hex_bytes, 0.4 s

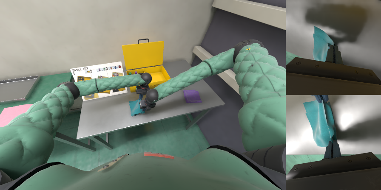R 7 688 380, -27 96 5, 94 25 24, 3. L -21 690 497, -22 96 -18, 94 25 21, 3. Base. Head -5 52. Camera 753, 0 79 61, 100 0 0

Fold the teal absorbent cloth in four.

7E1A9E8CA97481980EF11826A9F8C79717F27DDFD68007FF7FD800800
